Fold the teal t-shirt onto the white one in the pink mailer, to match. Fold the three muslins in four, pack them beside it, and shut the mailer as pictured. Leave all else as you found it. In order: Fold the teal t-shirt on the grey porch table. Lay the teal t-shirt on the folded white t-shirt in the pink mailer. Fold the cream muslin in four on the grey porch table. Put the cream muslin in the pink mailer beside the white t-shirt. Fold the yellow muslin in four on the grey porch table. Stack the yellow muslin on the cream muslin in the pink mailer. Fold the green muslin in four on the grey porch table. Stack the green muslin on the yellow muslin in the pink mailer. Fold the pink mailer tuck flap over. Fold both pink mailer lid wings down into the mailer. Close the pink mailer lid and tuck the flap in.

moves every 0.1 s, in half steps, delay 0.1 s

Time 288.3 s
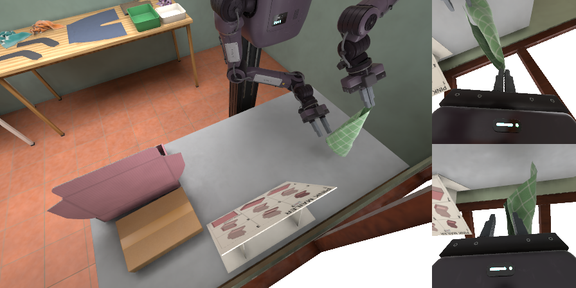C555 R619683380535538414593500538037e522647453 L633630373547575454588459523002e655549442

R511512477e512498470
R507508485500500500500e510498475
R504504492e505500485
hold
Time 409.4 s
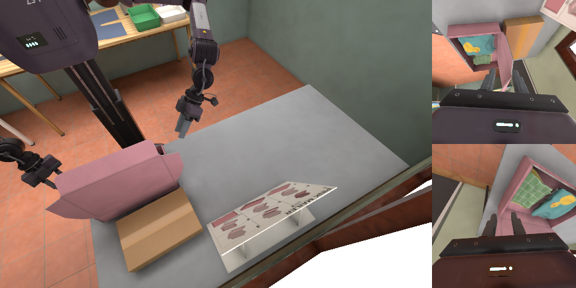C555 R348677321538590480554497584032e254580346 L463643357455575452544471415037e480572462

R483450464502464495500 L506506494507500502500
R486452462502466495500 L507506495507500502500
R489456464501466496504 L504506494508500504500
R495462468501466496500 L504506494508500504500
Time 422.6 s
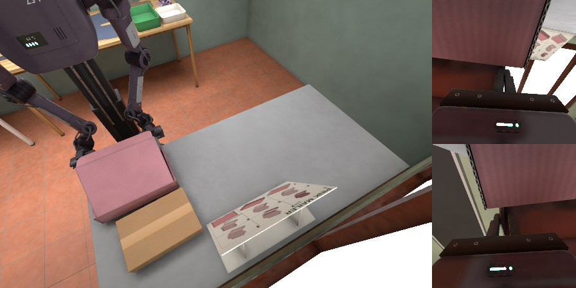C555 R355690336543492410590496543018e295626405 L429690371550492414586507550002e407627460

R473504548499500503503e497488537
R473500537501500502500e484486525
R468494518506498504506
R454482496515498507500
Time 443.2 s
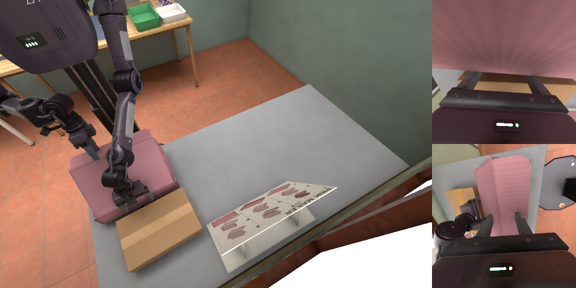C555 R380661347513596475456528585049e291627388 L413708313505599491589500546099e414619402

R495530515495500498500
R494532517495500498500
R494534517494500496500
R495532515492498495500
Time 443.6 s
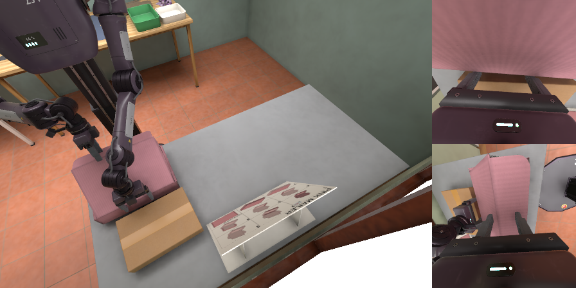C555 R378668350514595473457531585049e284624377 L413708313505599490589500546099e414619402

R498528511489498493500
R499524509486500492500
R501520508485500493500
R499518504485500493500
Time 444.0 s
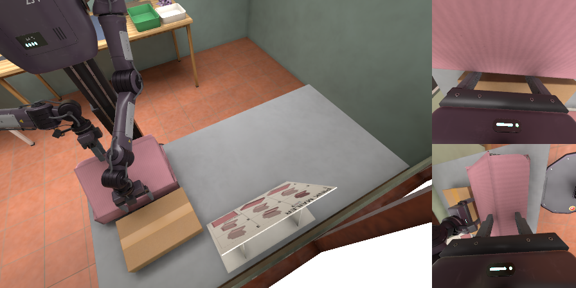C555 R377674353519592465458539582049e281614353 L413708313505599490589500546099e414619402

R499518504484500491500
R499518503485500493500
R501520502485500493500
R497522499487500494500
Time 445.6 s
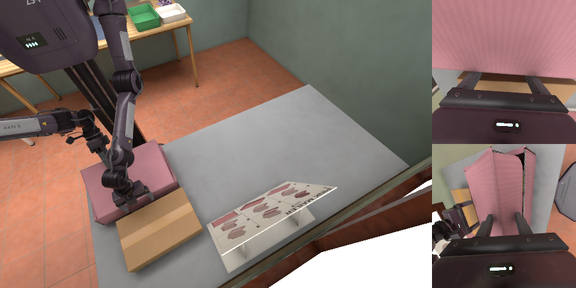C555 R376689353527582449462558572049e312596324 L413707313505599490588500547099e414619402

hold
R506500494
R507500491
R509500490500500500500
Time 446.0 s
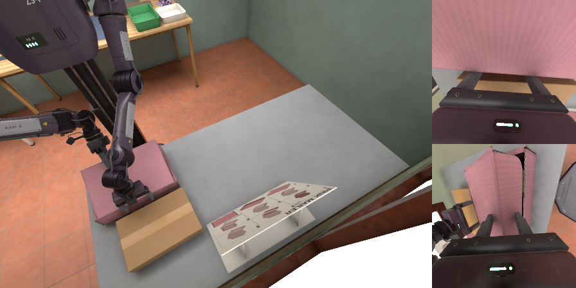C555 R377690352527582449463558572049e312596324 L413707313505599490588500547099e414619402

R508502493
R507504495495500498500
R506508498492500496500
R504510499490502497500
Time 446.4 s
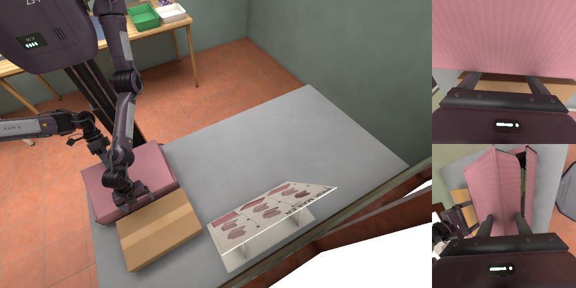C555 R377690352527582449462558573049e312596324 L413707313505599490588500547099e414619402

R504512501490500495500
R503514503487500494500
R503514503486500492500
R503512503487500494500
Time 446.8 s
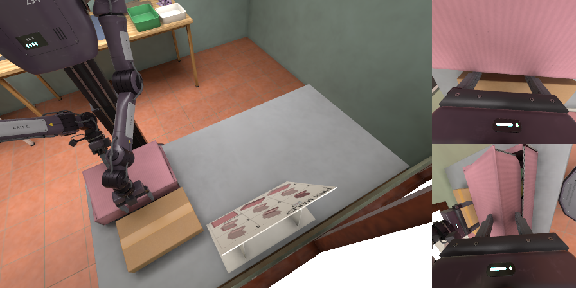C555 R377693352529578444464563569049e320595325 L413707313505599490588500547099e414619402

R504508501488500496500
R504506501492500496500
hold
hold
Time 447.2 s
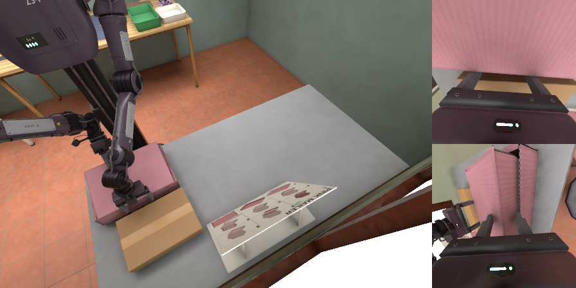C555 R376696353531573439466568565049e327596327 L413707313505599490588500547099e414619402

hold
R504498501506500504500
R503498503515500507500
R502498506521500510500
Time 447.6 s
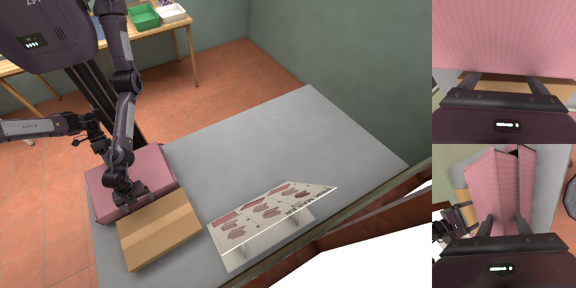C555 R376696353529576443465565568050e325596326 L413707313505599490588500547099e414619402

R502498506521500510504
R501500508521500510500
R500502511518500508509
R500504513516498509500
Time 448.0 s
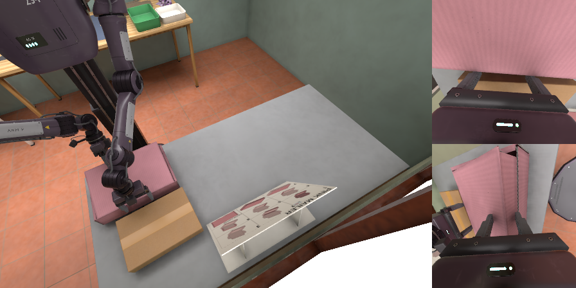C555 R376696354523586455461550577056e310599327 L412708313505599490589500546099e414619402

R500504511515498507505
R497508510513500506500
R495508510510500505505
R496512512508500505500
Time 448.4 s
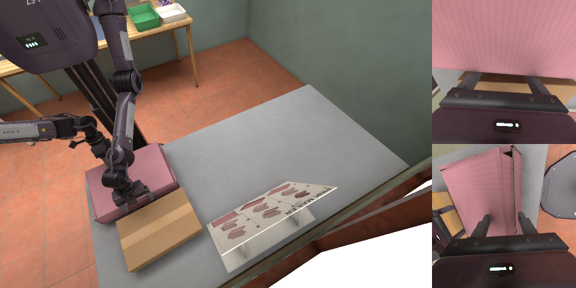C555 R375697356518592464458540581068e301604332 L412708313505599491589500546099e414619402

R496514512508500504504
R496516512505500502500
R497516510503500501503
R497516510503500501500
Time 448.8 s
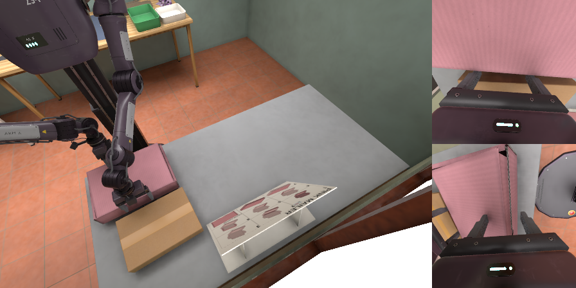C555 R374700357516593468457536583076e299606334 L412708313505599491589500546099e414619402

R498516507
R498514507
R498512505
R499512504
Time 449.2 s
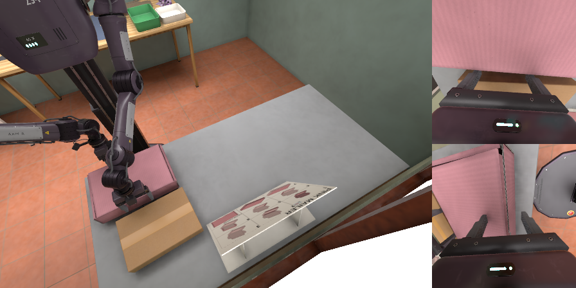C555 R374703358516594469457535583076e301607334 L412708313505599491589500546099e414619402

R499510503
hold
hold
hold
R501504502
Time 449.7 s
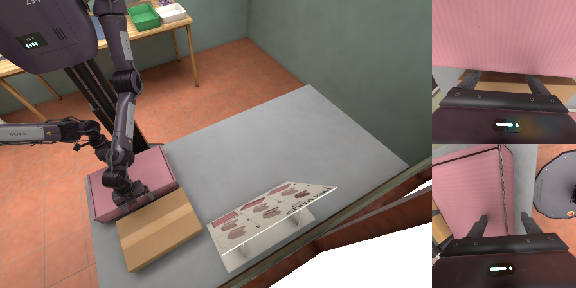C555 R374704358516594469457535583076e301607334 L413708313505599491589500546099e414619402

R501508502
R501510502
R501508502
hold
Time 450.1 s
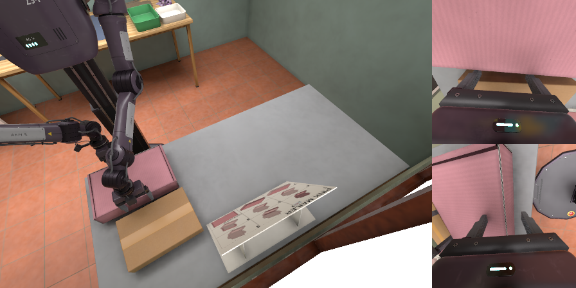C555 R374706358516594469457535583076e302607334 L412708313505599491589500546099e414619402

hold
R499482504503500501503 L501474502
R498464507503500501507 L501448502
R496456506500500500500 L501440504
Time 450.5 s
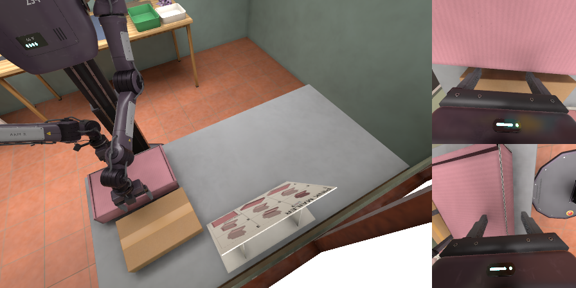C555 R374703359515594470457534584076e301607335 L413704313505599491589500546099e414620403

R494456502499500498513 L503444508499500498503
R493456498499502498500 L509450518497500499500
R487456494499506498505 L515452531497500499505
R483458494499508498500 L523454545495500498500
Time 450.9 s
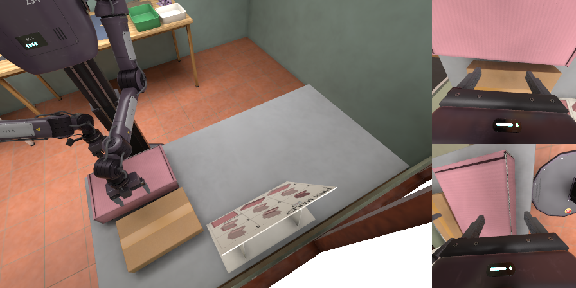C555 R372694359516594470458534584094e295606335 L414692316505599489589500546100e415623410

R478458493499510496506 L526456554492500496500
R478460491499510496500 L528458560492500496500
R476462487499510496505e465484502 L529462562492500496504
R476468487501510496500 L528468558492500496500
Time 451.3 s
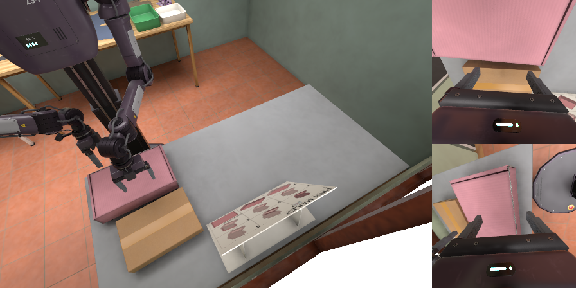C555 R367685356516593468466536587105e286605337 L420682327508598484589501546108e417628425

R477472489501510496505 L528474554494500496500
R480480492499508498500 L523480545494500496500
R487486494499506498500 L517486534
R493492498 L509494518
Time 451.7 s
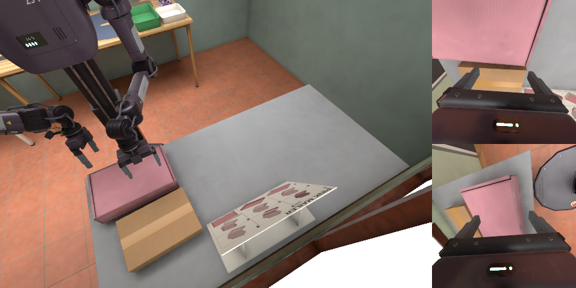C555 R363679354517593467473537589110e279601338 L425676338511597479589500546108e419629439

hold
L498500501499500498500
L499498503
hold
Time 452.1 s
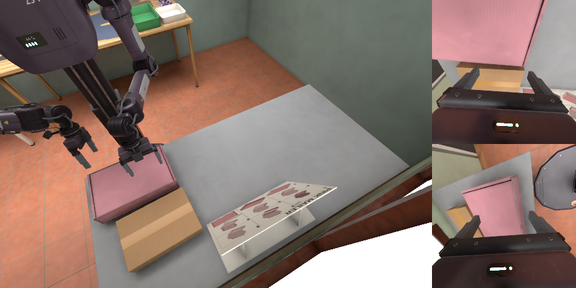C555 R362678353517593467473536589110e278600338 L426676339511597479589500546108e419629441

hold
hold
B497500500
B489500500
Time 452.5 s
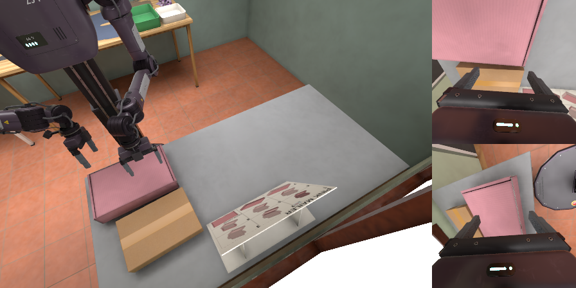C555 R362678353517593467473537589110e278600338 L426676340511597479589500546108e419629442

B476500500
B464500500
B454500500
B446500501
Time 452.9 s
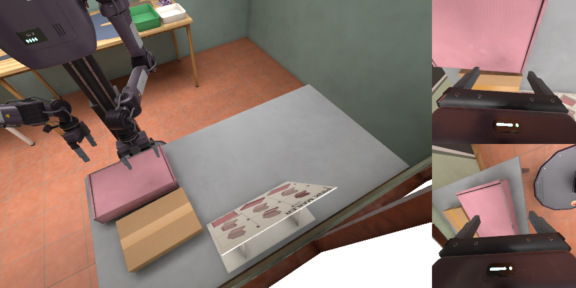C555 R357678364517593467473536589110e273600346 L420676350511597479589500546108e415629450

B440500501
B438500500
B438500500
B440500501
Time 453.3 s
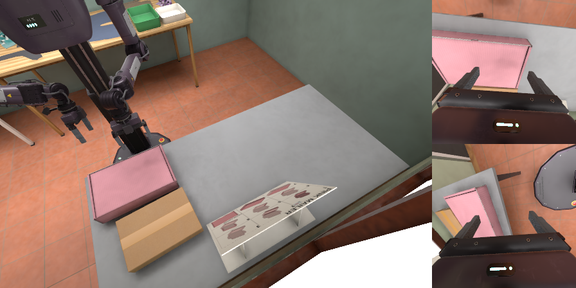C555 R344678388517593467473537589110e261600369 L407676374511597479589500546108e402629473

B445500501
L500500500 B453500500
B462500500
B472500500
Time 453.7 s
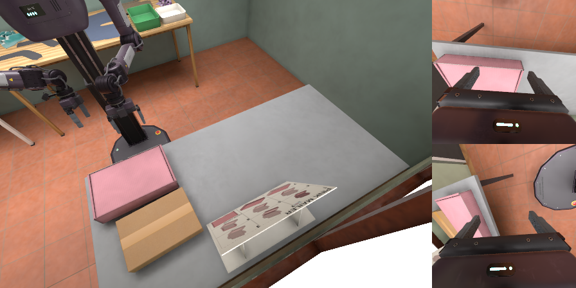C555 R333678409517593467473537589110e250600390 L396676395512597478589500546108e391629494

B484500500
hold
hold
B500500500
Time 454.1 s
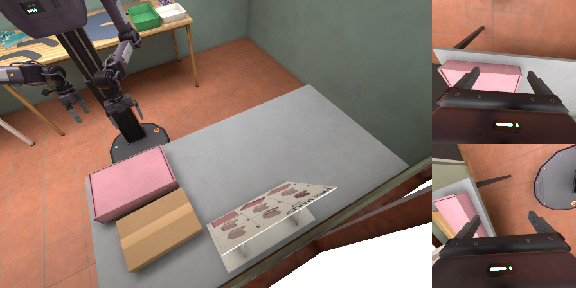C555 R330678414517593467473537589110e246600398 L393676400512597478589500546108e387629502

hold
hold
hold
hold
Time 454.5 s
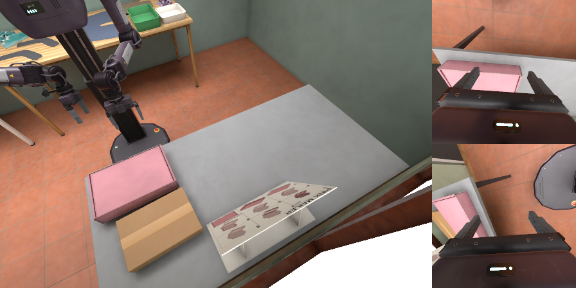C555 R330678414517593467473537589110e246600398 L393676400512597478589500546108e387629502

hold
hold
hold
hold
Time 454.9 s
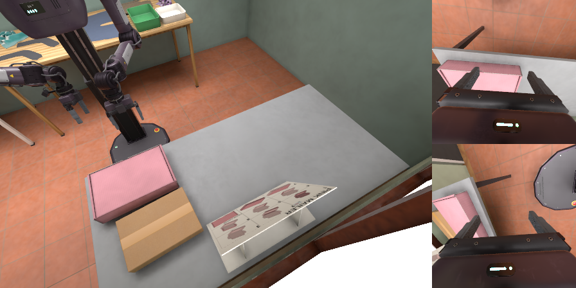C555 R330678413517593467473536589110e246600398 L393676400511597479589500546108e387629502

hold
hold
hold
hold
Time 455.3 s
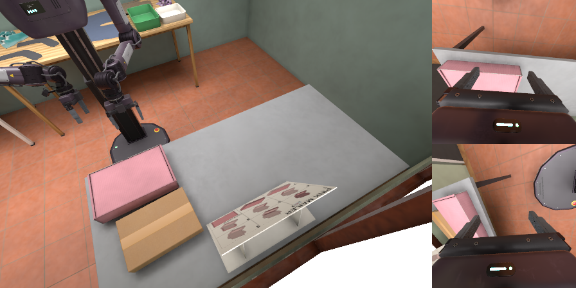C555 R330678413517593467473537589110e246600398 L393676400511597479589500546108e387629502

hold
hold
hold
hold
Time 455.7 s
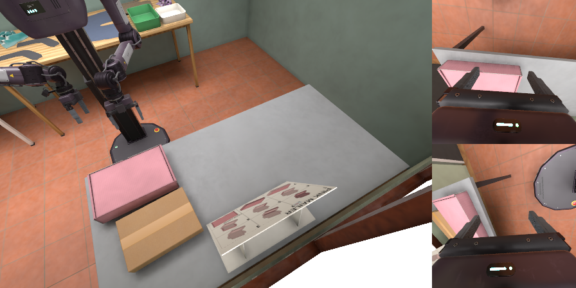C555 R330678413517593467473537589110e246600398 L393676400511597479589500546108e387629502

hold
hold
hold
hold
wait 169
done
